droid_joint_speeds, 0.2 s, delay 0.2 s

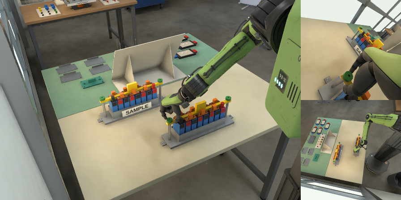R joints -45 56 109 -48 87, 264 -454 133, -2 0 -100, 75 -66 -2, 20, tips 15 22 124, 15 72 125, 7 43 74, -10 40 66. Torso joints 933. Base. Camera 426 386 879, -8 -80 -60, -99 13 -4

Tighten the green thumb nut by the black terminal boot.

[-0.01, 0.01, -0.01, 0.01, 0.01, 0.79, 0.000, 0.000, 0.000, 0.000, 0.000, 0.000, 0.000, 0.000, 0.000, 0.000, 0.000, 0.000, 0.000, 0.000, 0.000, 0.00]
